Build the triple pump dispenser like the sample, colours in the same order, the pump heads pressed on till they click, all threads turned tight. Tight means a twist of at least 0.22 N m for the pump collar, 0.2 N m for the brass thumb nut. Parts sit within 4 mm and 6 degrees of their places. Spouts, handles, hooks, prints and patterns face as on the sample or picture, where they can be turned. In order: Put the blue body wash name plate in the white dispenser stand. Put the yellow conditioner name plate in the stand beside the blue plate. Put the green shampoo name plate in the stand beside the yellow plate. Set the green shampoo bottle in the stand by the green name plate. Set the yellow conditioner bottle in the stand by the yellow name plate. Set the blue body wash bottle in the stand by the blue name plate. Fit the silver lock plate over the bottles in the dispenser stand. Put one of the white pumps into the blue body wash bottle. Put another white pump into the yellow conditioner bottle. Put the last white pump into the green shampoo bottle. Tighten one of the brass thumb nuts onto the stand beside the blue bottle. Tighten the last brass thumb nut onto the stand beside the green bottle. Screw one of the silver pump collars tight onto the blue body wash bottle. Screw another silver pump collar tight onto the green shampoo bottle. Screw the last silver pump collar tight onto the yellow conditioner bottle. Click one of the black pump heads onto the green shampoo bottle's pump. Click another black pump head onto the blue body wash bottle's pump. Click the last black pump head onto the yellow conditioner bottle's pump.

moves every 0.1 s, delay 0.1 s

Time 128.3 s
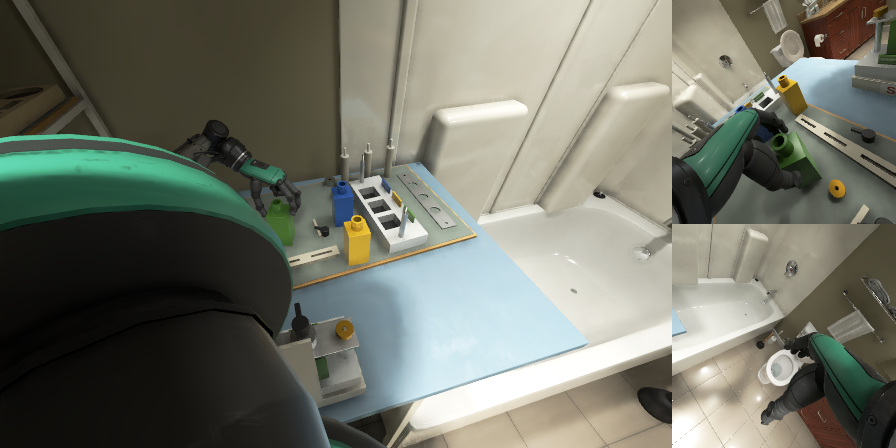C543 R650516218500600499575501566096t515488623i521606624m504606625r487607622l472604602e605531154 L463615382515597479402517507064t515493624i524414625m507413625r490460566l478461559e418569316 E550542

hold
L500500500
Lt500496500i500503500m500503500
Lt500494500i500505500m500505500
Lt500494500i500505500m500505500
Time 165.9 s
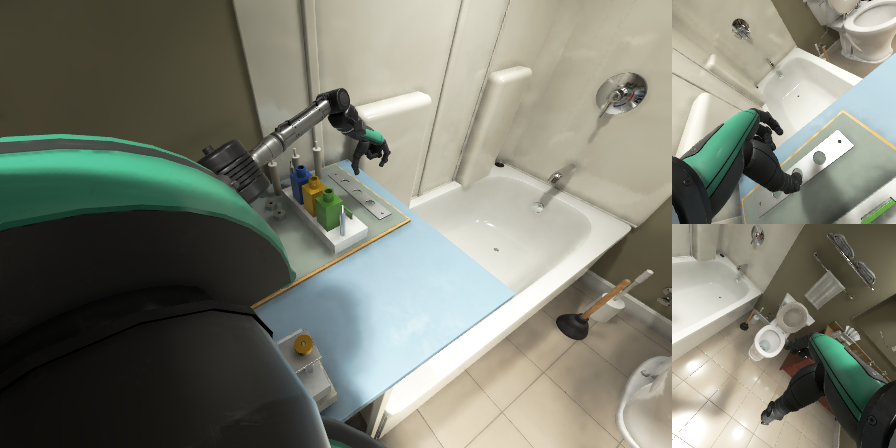C543 R650516218500600499575501566096t515488623i521606624m504606625r487607622l472604602e605531154 L523611423500600502410501455042t515494621i515416618m506456574r490460566l479461560e460564341 E550542

L498544501500493500500t500497495i500500499
L498534501500494500500t499498497i500501498
L500524500500496500500t500498496
L500512500
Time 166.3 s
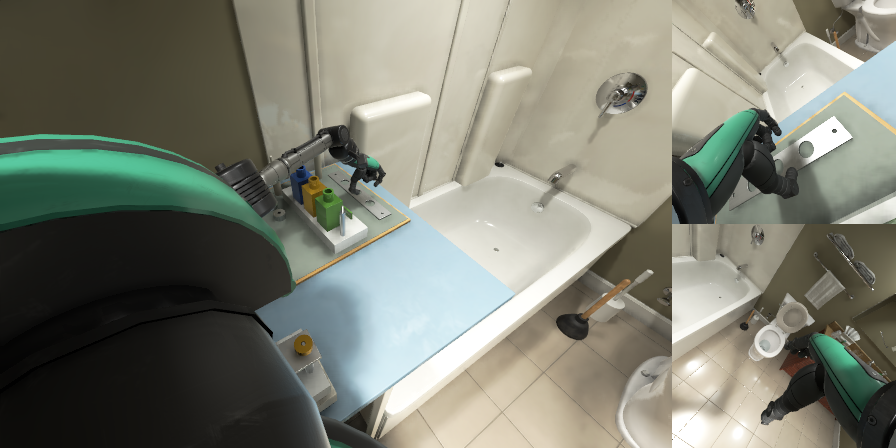C543 R650516218500600499575501566096t515488623i521606624m504606625r487607622l472604602e605531154 L522630423500600501416500446036t515488613i515418613m506456574r490460566l479461560e462571338 E550542

hold
hold
hold
hold
L500509500
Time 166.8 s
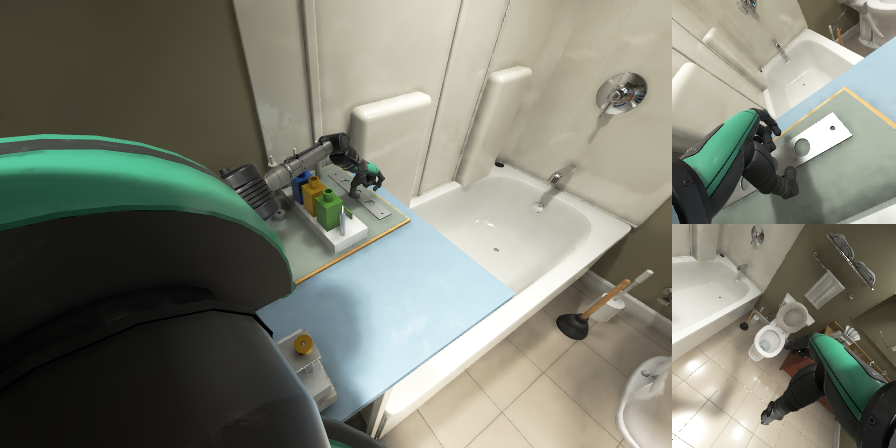C543 R650516218500600499575501566096t515488623i521606624m504606625r487607622l472604602e605531154 L522633423500600501417501445035t515487611i515419612m506456574r490460566l479461560e463572338 E550542

L500517500
L501518499
L500515500
L500509500
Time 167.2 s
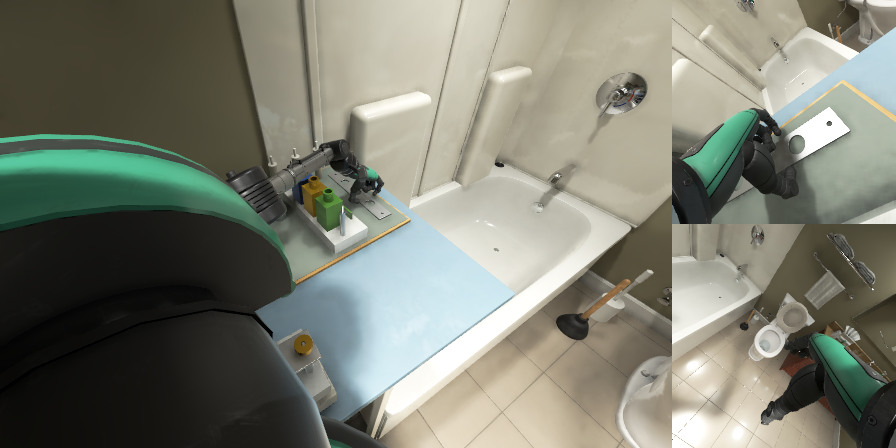C543 R650516218500600499575501566096t515488623i521606624m504606625r487607622l472604602e605531154 L522638423500600501417500445035t515487611i515419612m506456574r490460566l479461560e466573337 E550542

Lt500497497i501502496
Lt501495496i501505496
Li501505497
Lt501495499i501504500
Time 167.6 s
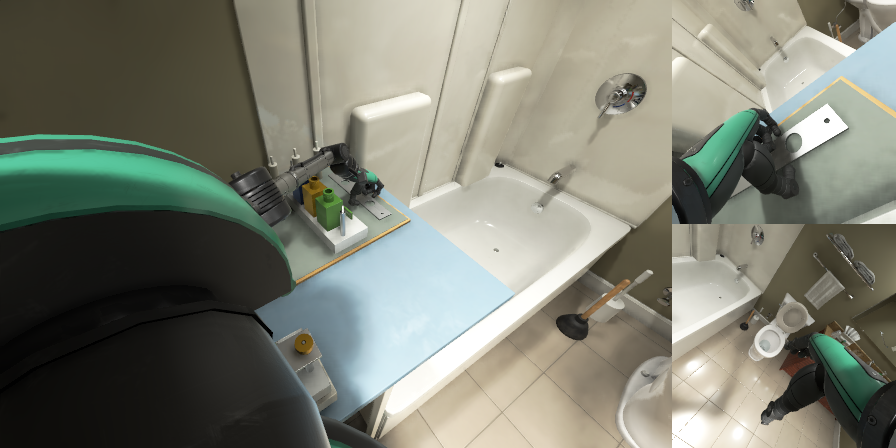C543 R650516218500600500575501566096t515488623i521606624m504606625r487607622l472604602e605531155 L522641423500600501417500445031t516485608i516422608m506456574r490460566l479461560e468573338 E550542

L500501499t500499500i501505500
Lt500497499i500503499l500500499
Lt500496499i500503499m500500497r500500498l500500498
Lt500495499i500504499r500500497l500500497
